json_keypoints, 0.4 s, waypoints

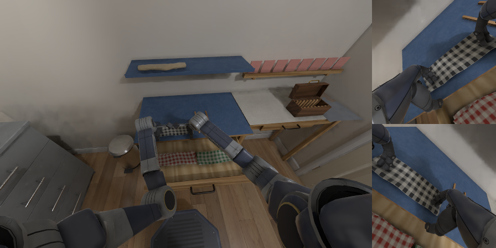R 573 -80 820, -7 1 -100, 100 4 -7, 50, tips 15 14 124, 24 79 125, 7 79 126, -10 41 65, -21 39 60. L 575 112 820, -8 -1 -100, -100 3 8, 50, tips 15 -14 124, 24 -80 126, 6 -79 125, -10 -40 66, -21 -39 60. Base. Head -6 49. Camera 112 -8 1443, 65 -7 -75, -10 -100 0
{"right": {"points": [581.9, -81.3, 939.5, 538.0, -81.2, 822.4, 607.8, -78.5, 817.2], "thumb": [15.0, 14.2, 124.4], "index": [23.6, 79.2, 125.3], "middle": [6.7, 79.2, 125.5], "ring": [-10.0, 40.7, 65.4], "little": [-21.5, 39.1, 59.9]}, "left": {"points": [584.1, 113.1, 939.3, 540.0, 113.5, 822.3, 610.0, 111.1, 817.0], "thumb": [15.0, -14.0, 124.5], "index": [24.1, -79.5, 125.5], "middle": [6.2, -79.0, 124.8], "ring": [-9.7, -39.7, 66.4], "little": [-21.2, -39.3, 59.7]}, "base": [0.0, 0.0, 0.000], "head": [-0.099, 0.850]}

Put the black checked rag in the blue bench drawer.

{"right": {"points": [528.3, -81.4, 939.2, 484.1, -81.4, 822.3, 553.4, -78.7, 816.9], "thumb": [15.1, 14.3, 124.4], "index": [23.3, 79.3, 125.3], "middle": [5.7, 79.2, 125.6], "ring": [-10.0, 40.8, 65.6], "little": [-21.3, 39.3, 59.5]}, "left": {"points": [529.9, 113.2, 938.9, 485.1, 113.6, 822.1, 555.2, 111.1, 816.5], "index": [23.1, -79.5, 125.6], "middle": [6.2, -79.0, 125.8], "ring": [-9.7, -39.8, 65.7], "little": [-20.9, -39.3, 60.1]}, "base": [0.1, 0.1, 0.000], "head": [-0.101, 0.850]}
